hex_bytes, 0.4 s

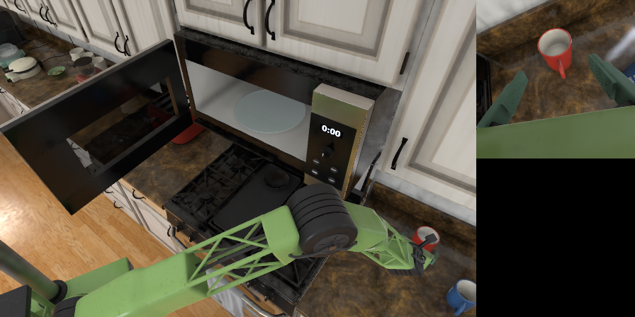R 572 1087 562, 59 61 53, 66 0 -75, 104. Base. Camera 1231, -6 72 69, 100 8 0

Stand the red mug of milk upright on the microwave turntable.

7D580CA777FF9837FE000800800800
